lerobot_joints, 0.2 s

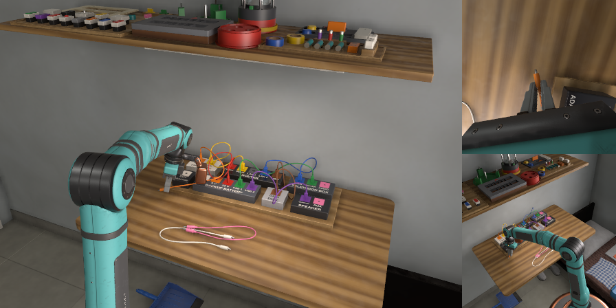R joints -26 7 102 14 73 75, 616 332 41, -15 20 -97, 80 60 0, 9. Base. Camera -248 -594 864, 71 52 -48, 59 -81 1
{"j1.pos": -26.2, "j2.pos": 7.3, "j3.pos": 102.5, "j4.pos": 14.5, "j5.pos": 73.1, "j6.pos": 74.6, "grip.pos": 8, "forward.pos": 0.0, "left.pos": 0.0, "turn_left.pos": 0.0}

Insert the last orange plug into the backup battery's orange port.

{"j1.pos": -26.2, "j2.pos": 7.1, "j3.pos": 101.9, "j4.pos": 14.4, "j5.pos": 73.7, "j6.pos": 74.8, "grip.pos": 0, "forward.pos": 0.0, "left.pos": -0.1, "turn_left.pos": 0.0}
